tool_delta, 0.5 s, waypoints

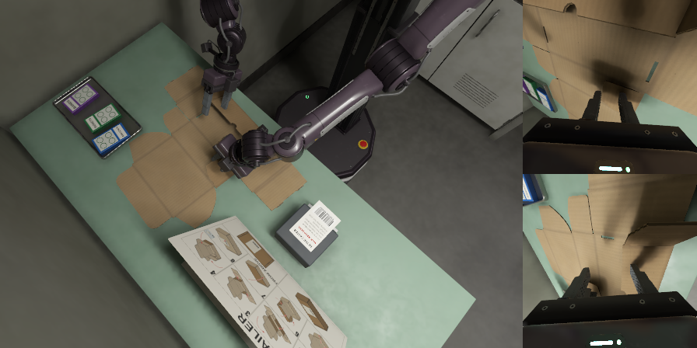R -126 844 513, -28 84 -46, 61 53 58, 69. L -108 871 347, -50 85 15, 61 47 -64, 30. Base. Camera 902, 1 94 34, 100 -1 0

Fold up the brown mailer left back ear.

R500504503500500500501 L489486458485501504501 B500500500
